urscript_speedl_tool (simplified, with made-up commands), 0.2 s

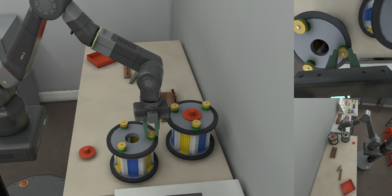R 0 740 813, 0 100 0, 99 0 16, 26. Base. Camera 903, -1 59 81, 100 2 0

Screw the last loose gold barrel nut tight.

speedl(in_tool([0.000, 0.000, 0.000, 0.00, 0.00, 1.18]), a=5)
rq_move(254)
set_base([0.000, 0.000, 0.00])
